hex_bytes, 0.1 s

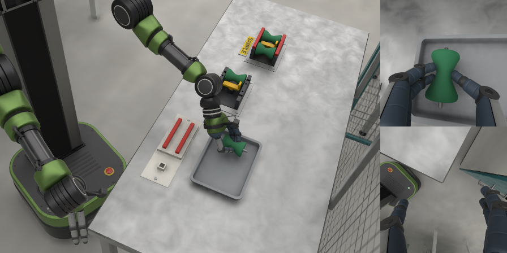R -214 1079 521, 3 100 -2, 17 -3 -99, 126, tips 0 -75 146, 12 74 147, -12 74 147. L 242 1126 825, 58 81 -9, -39 18 -90, 24, tips 0 20 144, 12 -21 146, -12 -21 146. Base. Camera 1173, 7 78 62, 100 -9 0

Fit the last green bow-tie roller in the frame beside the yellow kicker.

8008008008008008000008008008008008008008008008007E774578B858803820ED4800800800800800800800800800800800800
